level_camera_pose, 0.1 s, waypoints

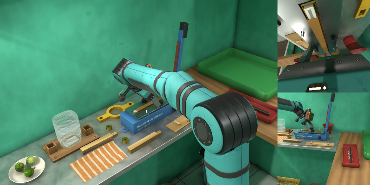R 5 730 1085, 42 85 33, -61 0 79, 75. Camera 1656, -4 53 84, 100 7 0
R501683521542585533439500579075

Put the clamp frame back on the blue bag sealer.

R501684521542585533438500579066
